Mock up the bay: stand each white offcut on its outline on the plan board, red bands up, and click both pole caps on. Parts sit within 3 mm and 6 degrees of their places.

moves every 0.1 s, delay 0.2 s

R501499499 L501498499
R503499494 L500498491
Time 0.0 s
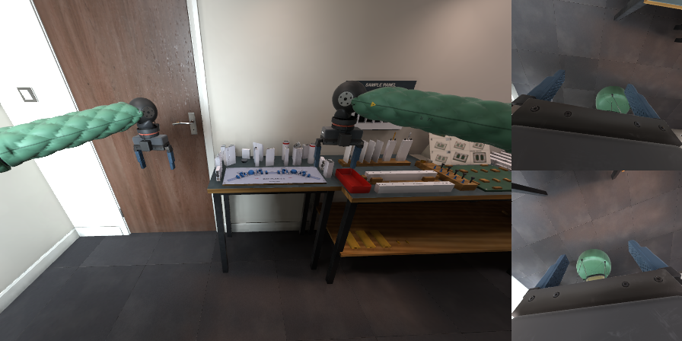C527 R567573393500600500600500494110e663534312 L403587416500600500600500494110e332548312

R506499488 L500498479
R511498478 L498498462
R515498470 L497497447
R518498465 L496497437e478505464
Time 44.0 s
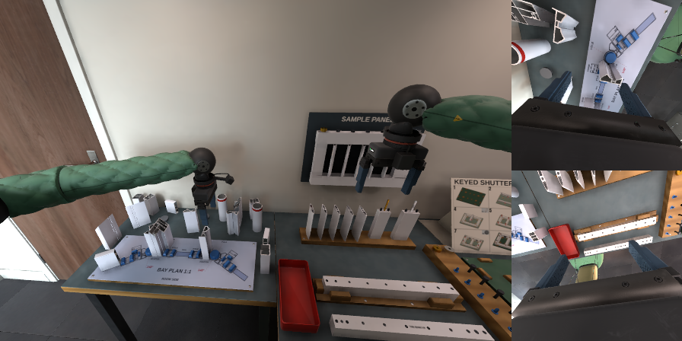C527 R585573357500600500600500494110e684540282 L459619389500600500493500400089e344566329

L528510553501501500500e545507534
L526511549
L522510543
L516507532
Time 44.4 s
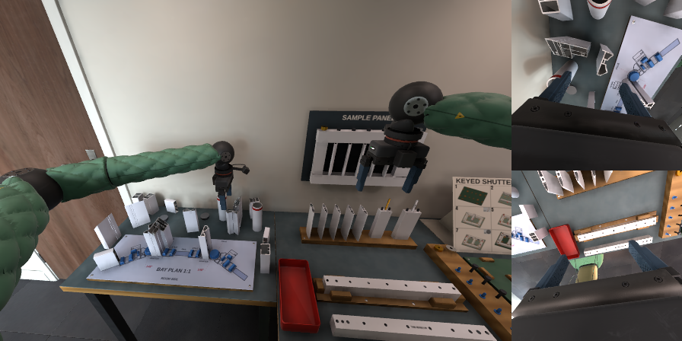C527 R585572356500600500600500494110e684538281 L471623412500600499492499400089e361566343

L509505520
L503502510
hold
L499499499
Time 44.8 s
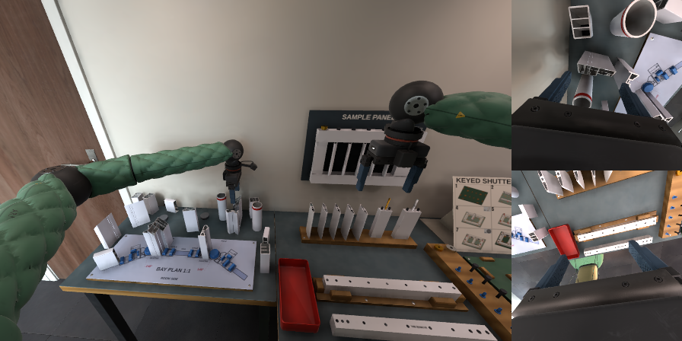C527 R585572356500600500600500494110e683538280 L477626425500600500492500400089e373568351

hold
L499501499
L499510499
L499520499e507511503
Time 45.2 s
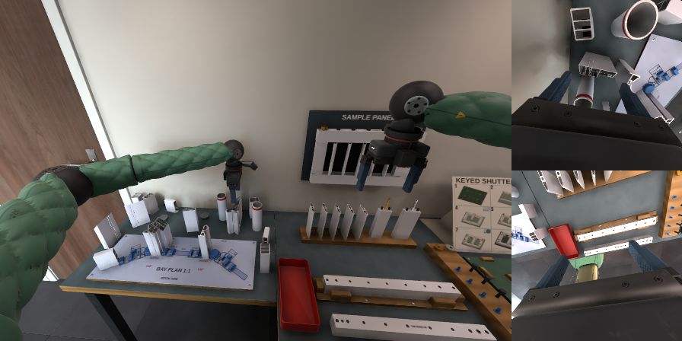C527 R585572356500600500600500494110e683539281 L477626425500600500492500400089e373568351

L499529499e506513502
L499530500
L498524499
L499513499
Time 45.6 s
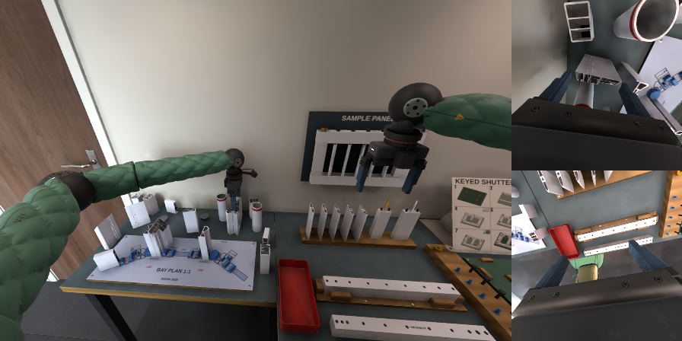C527 R585573356500600500600500494110e683539281 L477637425500600500492500400089e374572351

L499505499
hold
hold
L499499499500500500480
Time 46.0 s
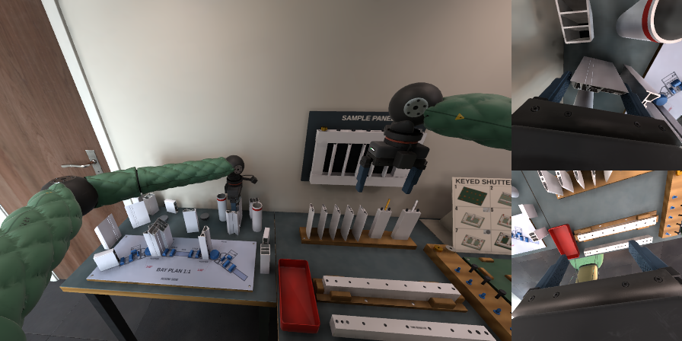C527 R585573356500600500600500494110e683539280 L477643425500600500492500400089e374576351

hold
hold
hold
hold
L499498499500500500491
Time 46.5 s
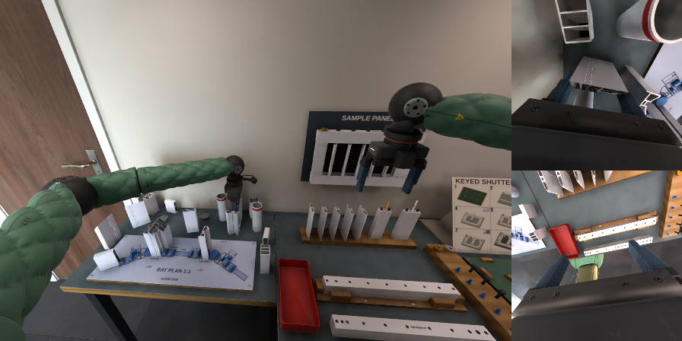C527 R585573356500600500600500494110e683539280 L477643425500600500492500400074e374576351

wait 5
L499498499
hold
hold
L499486499
L499472499
L499455499e504481504
L499444498e504476504
L497436496e503475503
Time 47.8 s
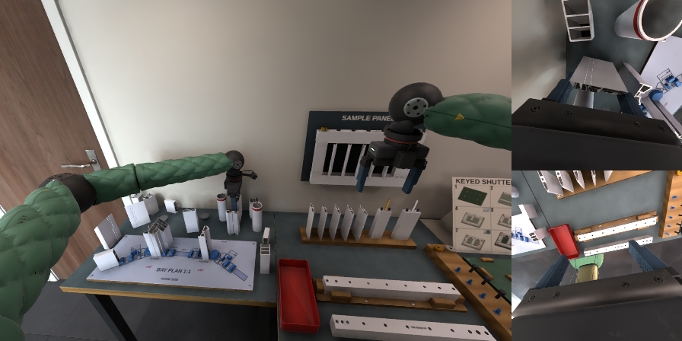C527 R585573356500600500600500494110e684539280 L477635425500600500492500400074e374574351

L494437491e498476499
L485446479500499500500e488480493
L475459466e476486485
L467477455e466493477
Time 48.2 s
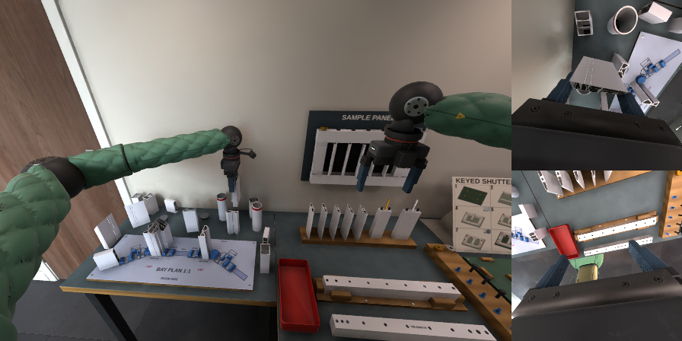C527 R585573356500600500600500494110e683539280 L475609422500600500492500400074e371562350

L463488449499499500500
L462500447499499500500
L464504449
L466508451e463506466
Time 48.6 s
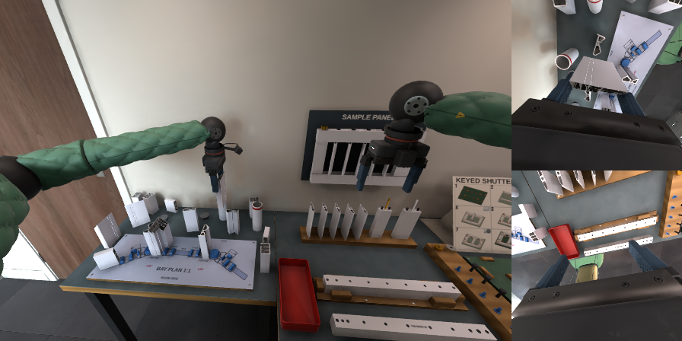C527 R585572356500600500600500494110e684538281 L460600400500600501493501400074e352557336

L471509458e470505470
L478508469e478504477
L485506480e487506486
L493501491
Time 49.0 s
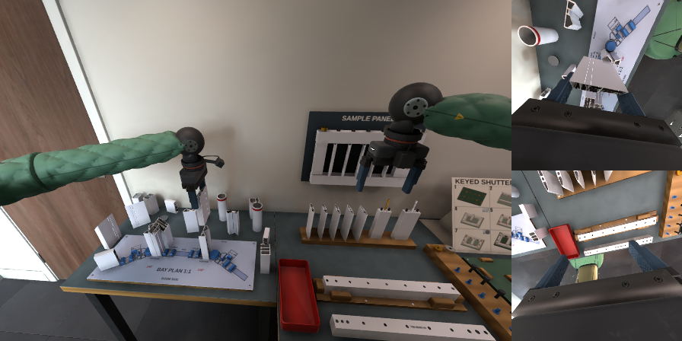C527 R585573357500600500600500494110e684539281 L449604384500600501494501400074e340559324

L498500496
hold
hold
L500509499
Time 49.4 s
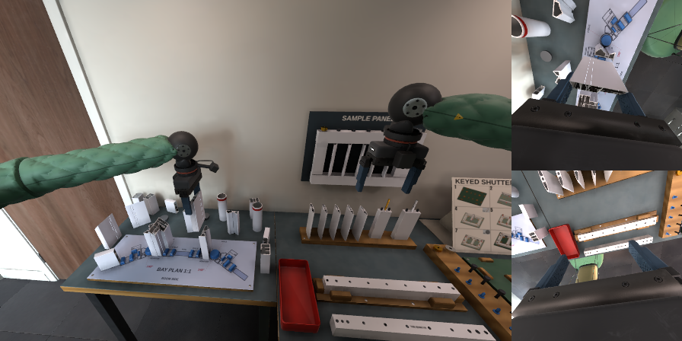C527 R585573357500600500600500494110e684539281 L446605381500600500494500400074e336560320

L500521499
L501533499
L501541498
L501546498e503518503
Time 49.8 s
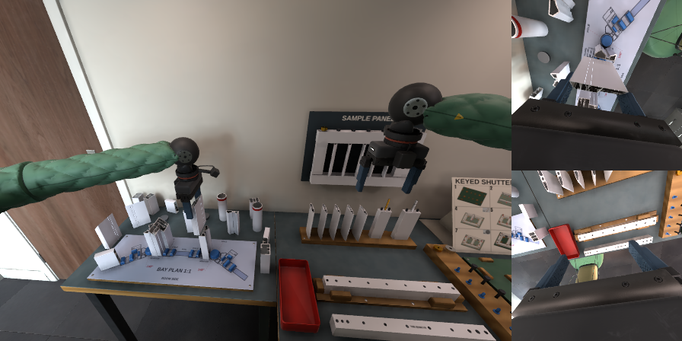C527 R585573357500600500600500494110e684539281 L446614381500600500494500400074e336564320

L501547498e503517503
L501538498e503516503
L501528499e504512504
L500519499e503510503
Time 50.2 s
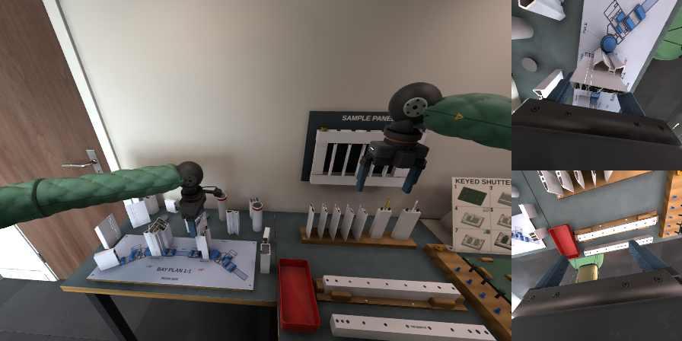C527 R585572357500600500600500494110e684539281 L447631380500600500494500400074e336569320

L500512499e503508503
L500506499
hold
hold
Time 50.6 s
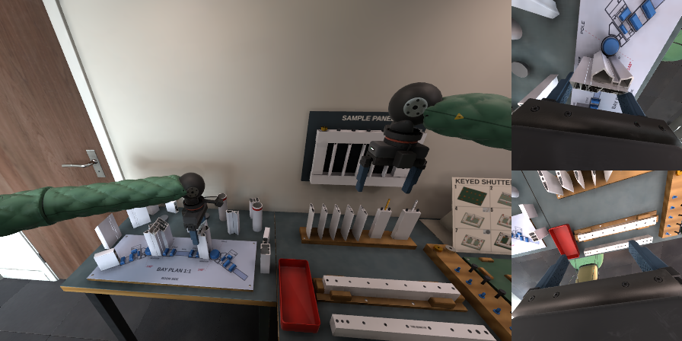C527 R585573357500600500600500494110e684539281 L447640380500600500494500400074e337573320

L500499499500500500510
L500499499500500500509
hold
hold
hold
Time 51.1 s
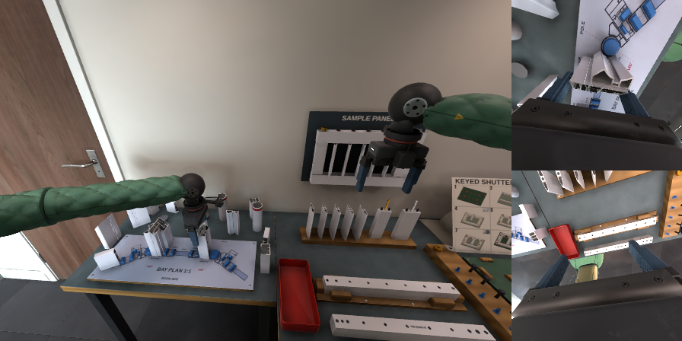C527 R585573357500600500600500494110e684539281 L447640380500600500494500400083e337573320

hold
L499486499
L499471499
L500454500
L501446504500500500474e505480507
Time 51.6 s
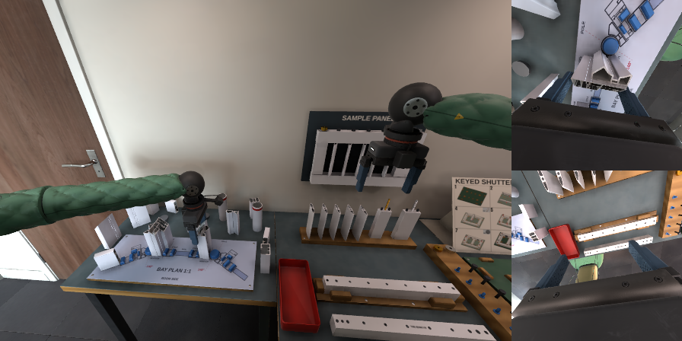C527 R585573357500600500600500494110e684539281 L447636380500600500494500400083e337572320

L505451517e512480515
L509464533
L513484549
L515500558
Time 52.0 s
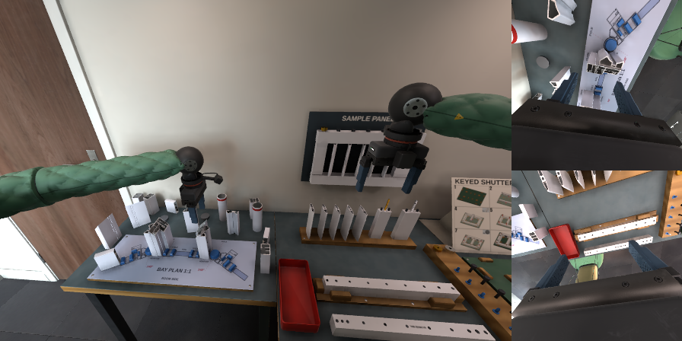C527 R585572357500600500600500494110e684539282 L449614389500600500494500400057e340563325

L516512562e537506535
L515517559501499500500e537507532
L513518552e536508529
L512518546
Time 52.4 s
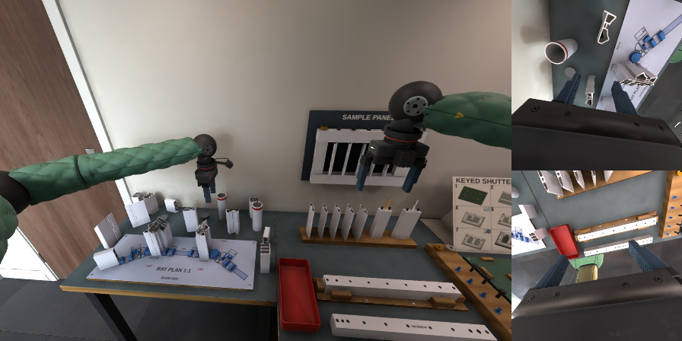C527 R585572357500600500600500494110e684539281 L455616410500600499494499400057e351563335

L508515534
L505509523
L501505510
hold
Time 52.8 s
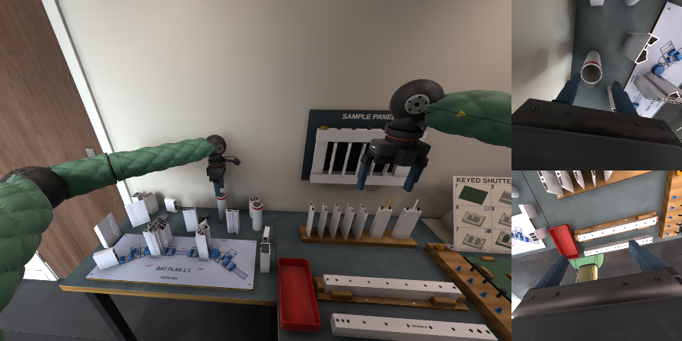C527 R585571356500600500600500494110e683538280 L459623428500600499494499400057e363566344

L499499499
hold
hold
hold
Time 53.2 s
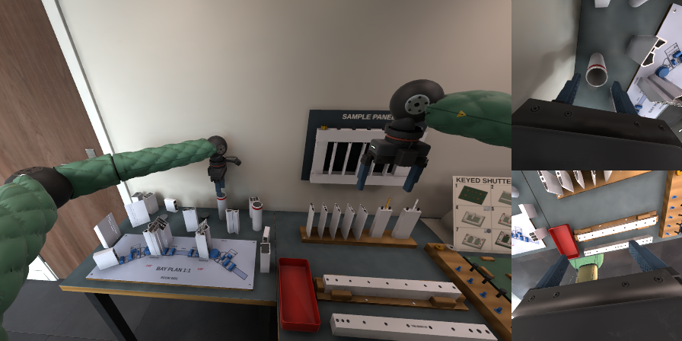C527 R585571356500600500600500494110e684538281 L460624430500600500494500400057e365566346

hold
L499499499
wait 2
L498513499
L498527499
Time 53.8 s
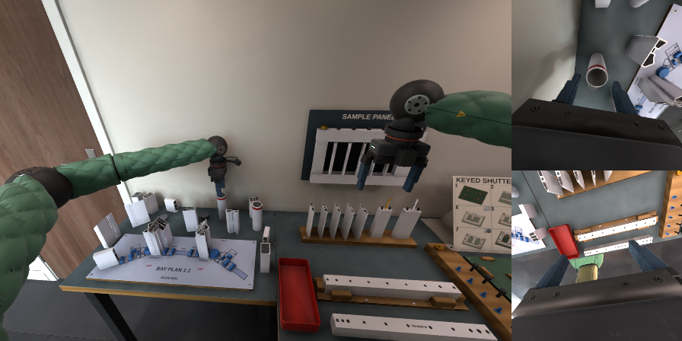C527 R585571356500600500600500494110e684538281 L460624430500600500494500400057e365566346

L498528499
L499519500
L499508499
hold
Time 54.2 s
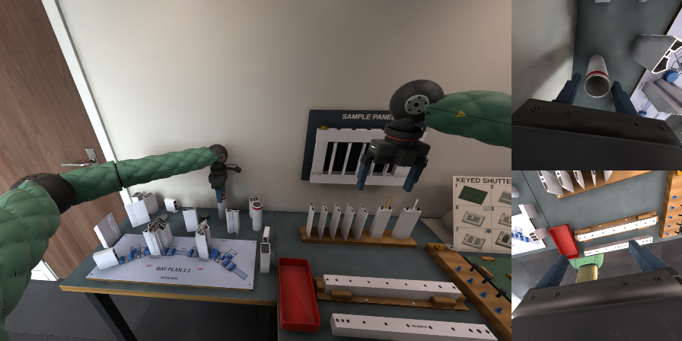C527 R585571356500600500600500494110e684538280 L459634430500600500494500400057e365572345

hold
L500499499500500500481
L499499500
hold
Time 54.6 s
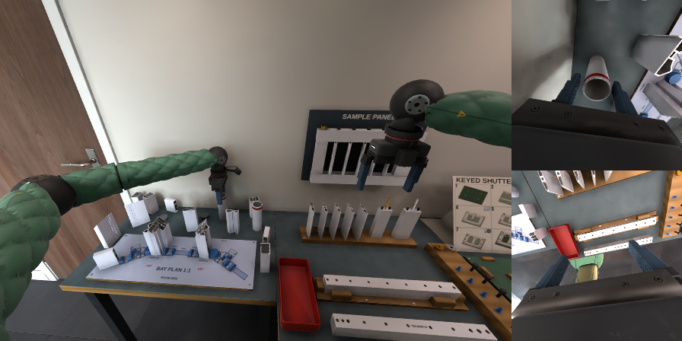C527 R585571356500600500600500494110e684538281 L459635430500600500494500400057e365572345

L499498499500500500492
hold
hold
hold
hold
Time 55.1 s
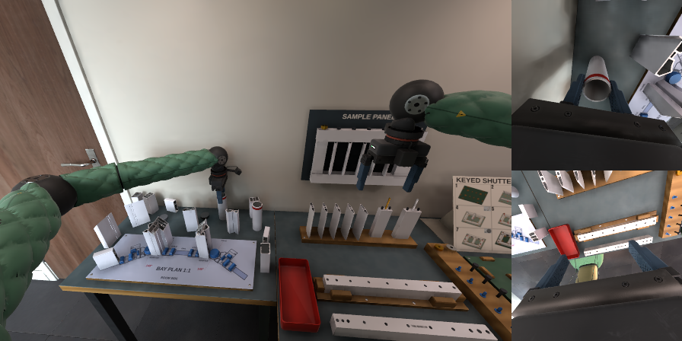C527 R585571356500600500600500494110e683538281 L459635430500600500494500400043e365572346

L499488499
L498474498e502490502
L494459495e499484500
L488449490e493480496
L480445484e485479491
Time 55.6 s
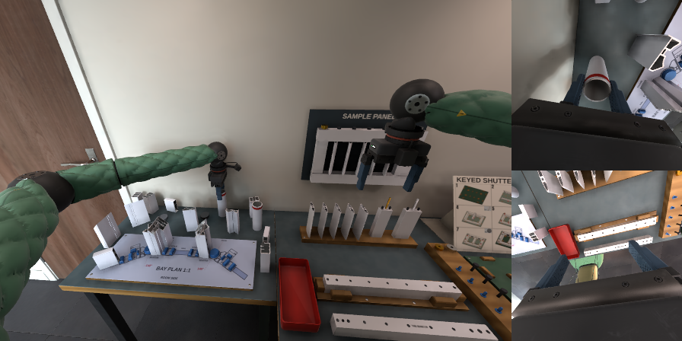C527 R585571356500600500600500494110e684538280 L459628430500600500494500400043e365569345

L472450478e481484486
L466452474e476484481
L463460471e473488477
L459465468e468490471
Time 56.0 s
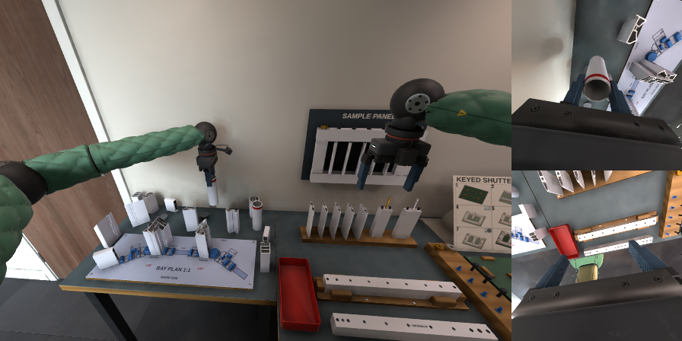C527 R585571356500600500600500494110e683538281 L450606423500600501494501400043e356559340

L457472466e469493469
L454477464e467497465
L452483462e467502462
L453488463e469499460
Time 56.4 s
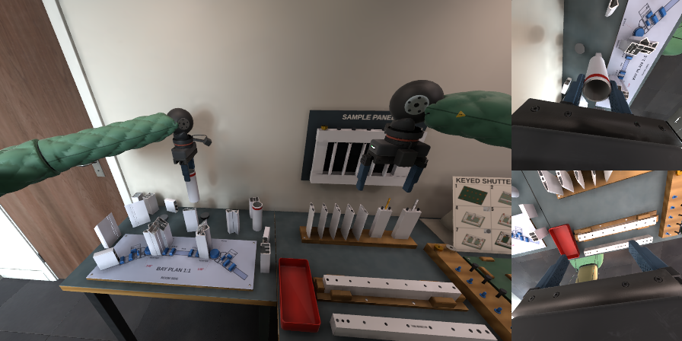C527 R585571356500600500600500494110e684538281 L433592409500600501494501400043e342554326

L451496461
L452501461
L454508463
L459514467
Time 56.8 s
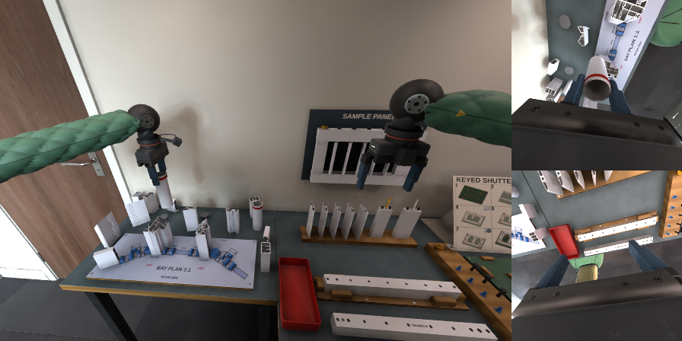C527 R585571357500600500600500494110e684538281 L412589393500600501494501400043e327555306

L468516473
L479514482
L488510489
L495504495
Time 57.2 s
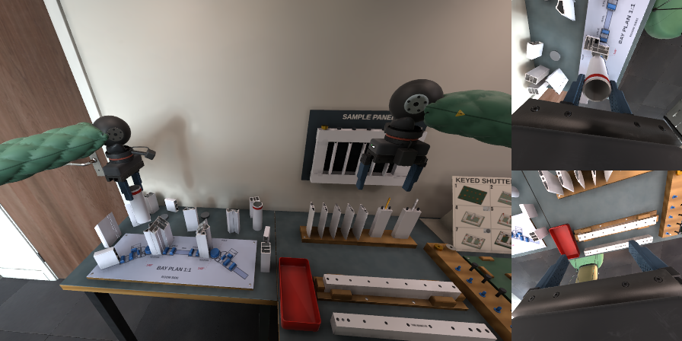C527 R585571357500600500600500494110e684538282 L396596380500600500495500400043e315559284

hold
L501498499
hold
hold
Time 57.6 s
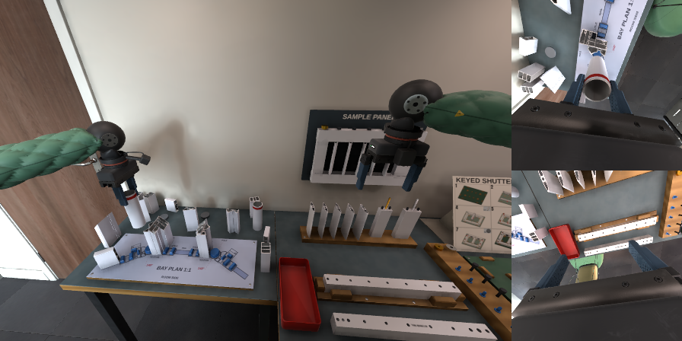C527 R585571357500600500600500494110e684538282 L394598379500600500494500400043e315559282

hold
L502498499
L503497499
hold
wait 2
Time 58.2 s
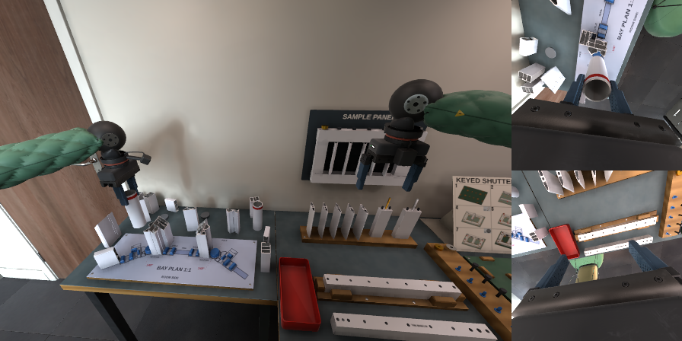C527 R585571357500600500600500494110e684538282 L395597379500600500494500400043e315559282

Re499497504 L500509498e501498503
L500521499
L501533499
L502541499
L502545499
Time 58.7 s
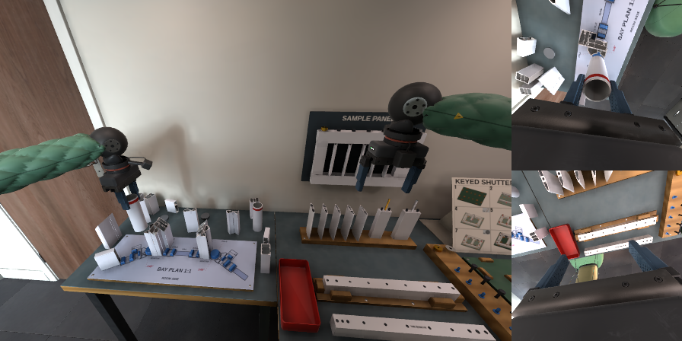C527 R585573357500600500600500494110e684539282 L395604379500600500494500400043e314561282

L502545499
L502538499
L502527499
L501517499e502502506
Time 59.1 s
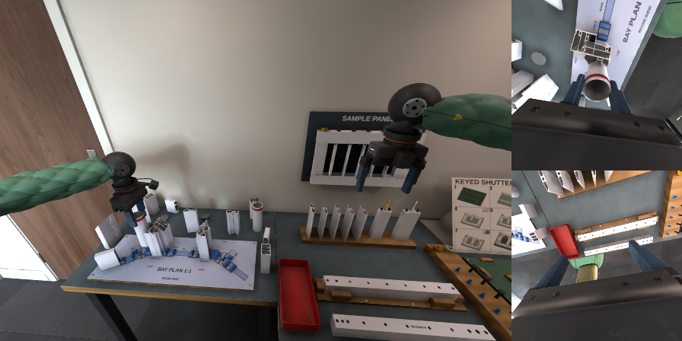C527 R585573357500600500600500494110e684539281 L395625379500600500494500400043e315566281

L501512498
L501505499
hold
hold
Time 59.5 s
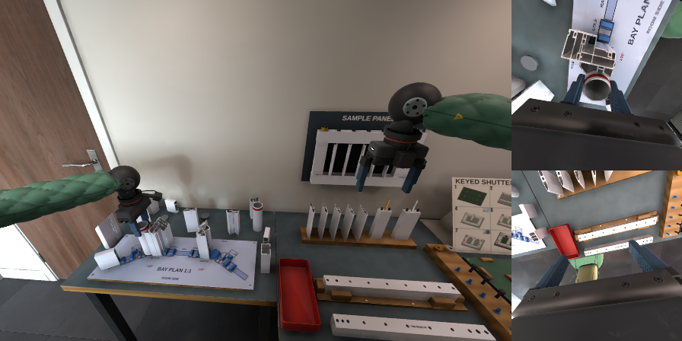C527 R585572357500600500600500494110e684539282 L395633379500600500494500400043e315567282

hold
hold
L500499499500500500510
L500499499500500500509
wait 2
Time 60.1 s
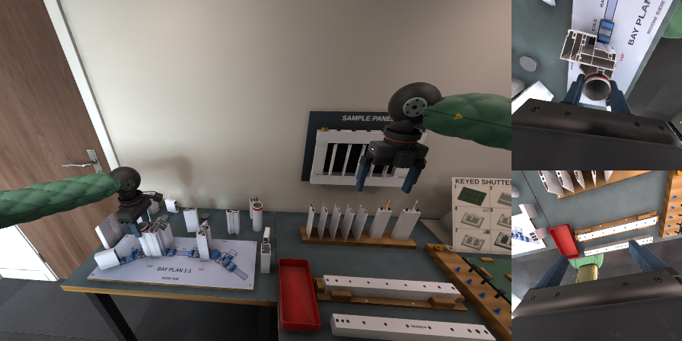C527 R585572357500600500600500494110e684539282 L395633379500600500494500400043e315567282

hold
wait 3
L501487499
L501473499
L501458500500499499500
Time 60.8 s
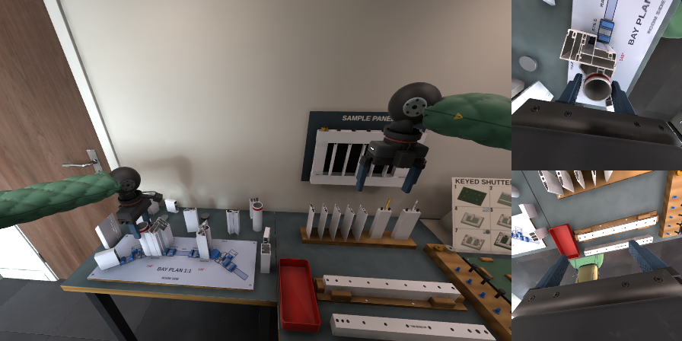C527 R585572357500600500600500494110e684539282 L395633379500600500494500400052e315567282

L500451503500495499517
L501456512500483497500
L501468522501471494500e505494515
L500483529502465493500e506496515
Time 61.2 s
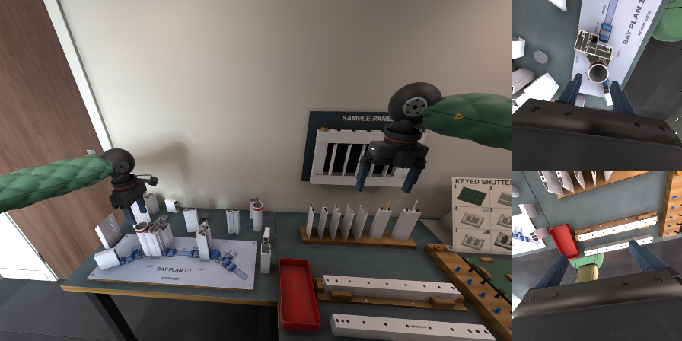C527 R585572357500600500600500494110e684539282 L395614381502600500506500400069e315563283

L500492534503462492500e507499516
L500500536504463493500
L499505538504465494500
L499510540505467495500
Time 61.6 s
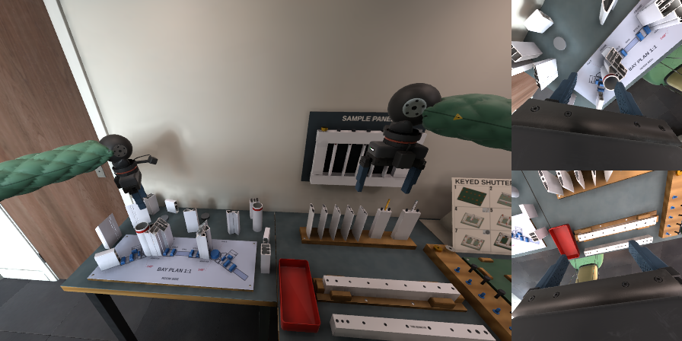C527 R585573357500600500600500494110e684539282 L395610394511599507552500414069e316563286

L499513543506468496500
L497517545506472497500e513506526
L497522547505476497500e516505530
L497525549504482499500
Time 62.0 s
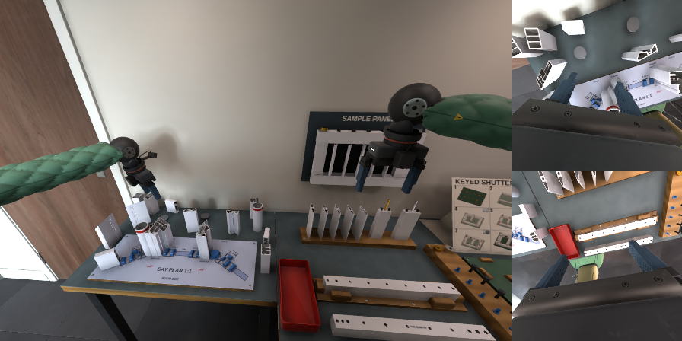C527 R585572357500600500600500494110e684539281 L394616414511597520588500453069e321565296

L497528549503487500500
L498528543502493500500
L498526538
L499518526501501500500
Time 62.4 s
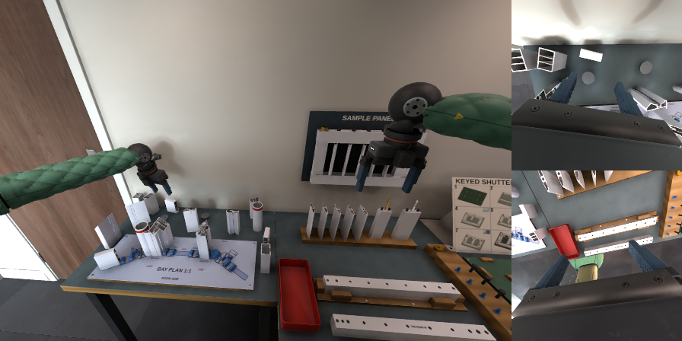C527 R585572357500600500600500494110e684539281 L392627433508596526596499472069e326568305

L500512517501502501500
L500504507
hold
L500498499
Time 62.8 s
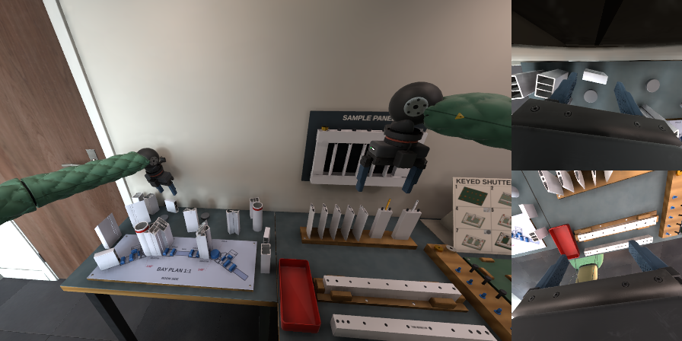C527 R585572356500600500600500494110e684539281 L392635443508596526596500471069e333572314

hold
hold
hold
L500498499
hold
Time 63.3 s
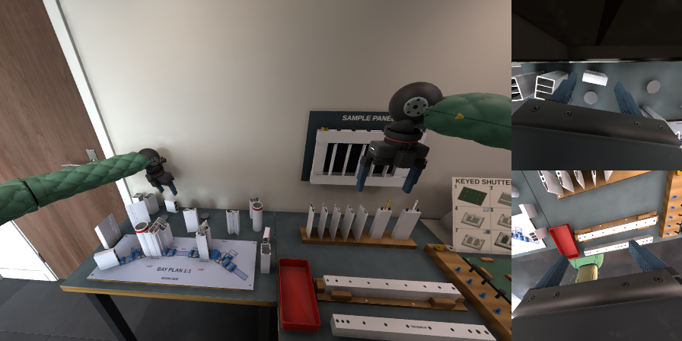C527 R585572356500600500600500494110e684539281 L391635444508596526596500471069e333572315

hold
L500498499
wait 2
L500510499
L500522499e506506507
L501530499
L501531499
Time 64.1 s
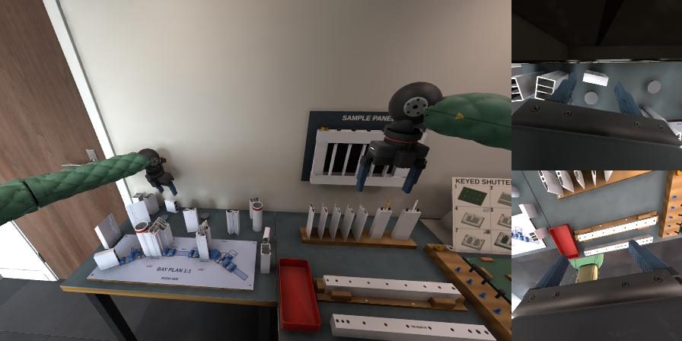C527 R585572356500600500600500494110e684539281 L391638444508596526596500471069e333573315

L500525498
L500514499
hold
L501500498
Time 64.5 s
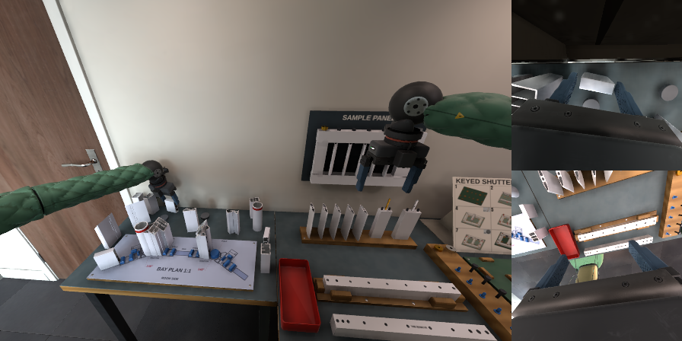C527 R585572356500600500600500494110e684539281 L391649444508596526596500471069e334576315

L501498499500500500481
hold
hold
L500498499
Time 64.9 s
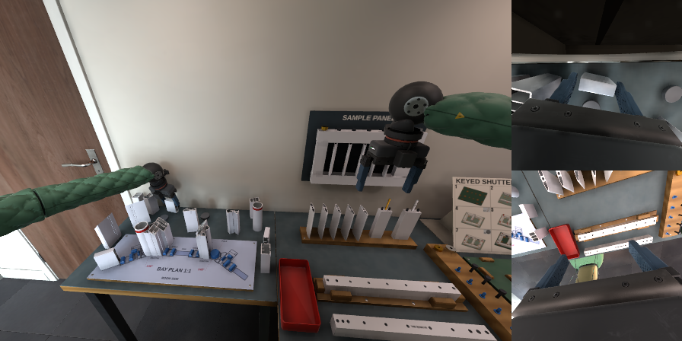C527 R585572356500600500600500494110e684539281 L391651444508596526596500471069e334577316

hold
hold
hold
L501498499500500500490
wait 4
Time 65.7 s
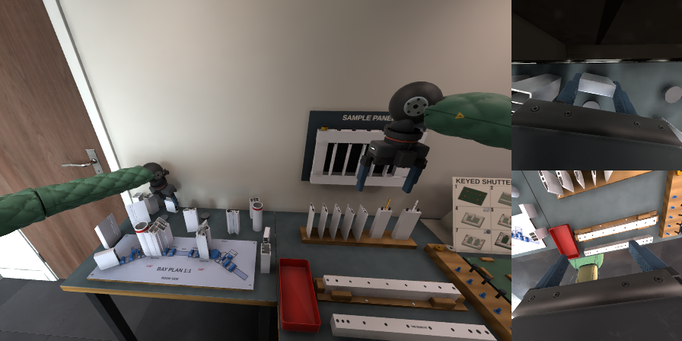C527 R585572356500600500600500494110e684539281 L391651444508596526596500471056e334577315

hold
L500487499
L501474497
L504460491500499500500
L508451483500497500500e495484495
L514449473500494500500e493484492
L520455463500493500500e492486490
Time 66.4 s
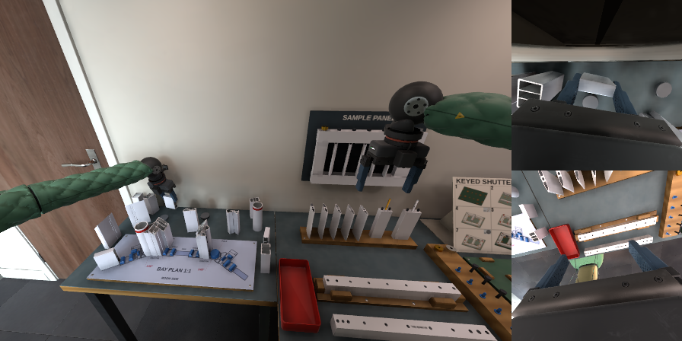C527 R585572356500600500600500494110e684539281 L392642442508596526596500472056e333574314

L523465457500493500500e491489488
L525470453500492500500
L526476451499493499500
L528480448499494499500
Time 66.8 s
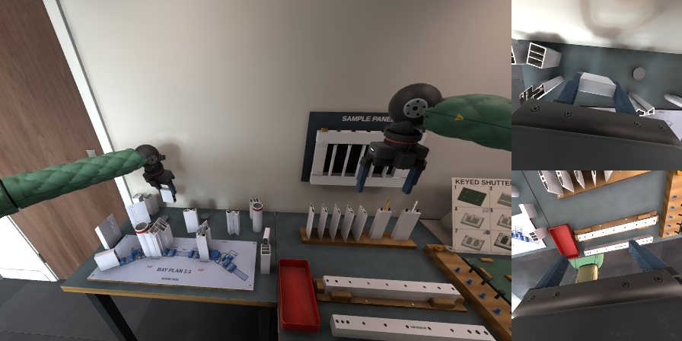C527 R585572357500600500600500494110e684539281 L401622426505596528598500482056e326566305

L529489446499494500500
L529495445499495500500e495497492
L530504445499497500500
L528513448
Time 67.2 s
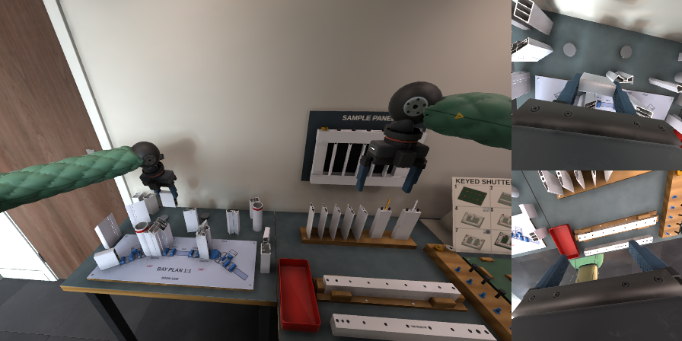C527 R585572357500600500600500494110e684539281 L411615407502596528600500491056e323565300

L525527453
L522537460
L515541473
L509540484e502511504
